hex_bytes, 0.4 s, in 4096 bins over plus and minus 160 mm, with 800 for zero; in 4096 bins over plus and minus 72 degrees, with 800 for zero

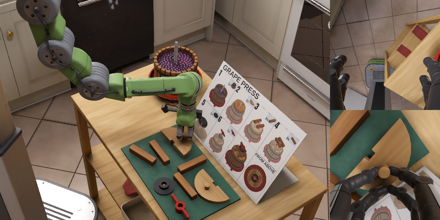R 86 1276 1146, 0 100 0, 18 0 98, 10, tips 18 -14 146, 18 12 146, -18 10 144, -18 -1 143. L -267 1045 1676, 0 100 0, 92 0 -38, 126, tips 18 74 147, 18 -74 147, -18 -74 147, -18 74 147. Base. Camera 1328, 1 71 71, 100 -1 0

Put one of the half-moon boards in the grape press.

83085959C7FD7FB5A3FFF800800800800800800800800800800800800800800800800800800000800800800800800800800800800800800800800800800
